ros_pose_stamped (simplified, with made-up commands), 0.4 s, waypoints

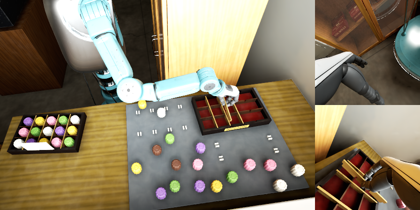R 482 -569 909, 4 -1 -100, 98 -17 4, 0, tips 15 39 125, 21 55 126, 4 54 125. L 40 350 493, -34 0 -94, -94 0 34, 96, tips 15 12 123, 21 -106 124, 4 -106 125. Base. Camera 78 -991 1642, 13 57 -81, 95 -31 -6
right_pose: {position: {x: 0.4823, y: -0.5692, z: 0.9090}, orientation: {x: 0.766, y: 0.643, z: 0.014, w: 0.017}}
right_gripper: {position: 0.0000}
right_thumb: {thumb_x: 0.0150, thumb_y: 0.0394, thumb_z: 0.1247}
right_index: {index_x: 0.0209, index_y: 0.0547, index_z: 0.1256}
right_middle: {middle_x: 0.0038, middle_y: 0.0539, middle_z: 0.1253}
left_pose: {position: {x: 0.0404, y: 0.3502, z: 0.4933}, orientation: {x: 0.697, y: -0.695, z: -0.123, w: 0.122}}
left_gripper: {position: 0.0960}
left_thumb: {thumb_x: 0.0152, thumb_y: 0.0120, thumb_z: 0.1231}
left_index: {index_x: 0.0212, index_y: -0.1057, index_z: 0.1242}
left_middle: {middle_x: 0.0041, middle_y: -0.1062, middle_z: 0.1253}
base: {forward: 0.0000, left: 0.0000, turn_left: 0.000}

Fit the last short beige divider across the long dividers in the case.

right_pose: {position: {x: 0.5756, y: -0.5880, z: 0.9031}, orientation: {x: 0.771, y: 0.636, z: 0.016, w: 0.021}}
right_gripper: {position: 0.0001}
right_thumb: {thumb_x: 0.0160, thumb_y: 0.0467, thumb_z: 0.1222}
right_index: {index_x: 0.0205, index_y: 0.0503, index_z: 0.1241}
right_middle: {middle_x: 0.0040, middle_y: 0.0505, middle_z: 0.1238}
left_pose: {position: {x: 0.0404, y: 0.3502, z: 0.4933}, orientation: {x: 0.697, y: -0.697, z: -0.121, w: 0.121}}
base: {forward: 0.0001, left: -0.0002, turn_left: 0.000}
